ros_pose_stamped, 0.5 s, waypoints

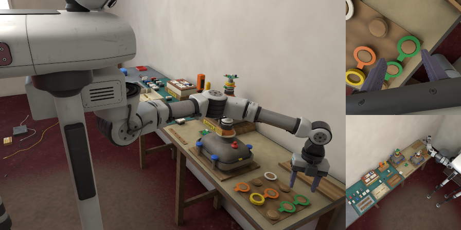R 841 -219 857, -2 0 -100, 72 -70 -1, 62. Base. Camera 92 -627 1470, 41 80 -43, 89 -45 2
pose: {position: {x: 0.8412, y: -0.2186, z: 0.8568}, orientation: {x: -0.921, y: -0.390, z: 0.009, w: 0.002}}
gripper: {position: 0.0621}
base: {forward: 0.0000, left: 0.0000, turn_left: 0.000}

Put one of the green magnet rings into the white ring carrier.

pose: {position: {x: 0.8480, y: -0.2281, z: 0.8413}, orientation: {x: -0.924, y: -0.383, z: 0.003, w: -0.001}}
base: {forward: 0.0000, left: 0.0001, turn_left: 0.000}
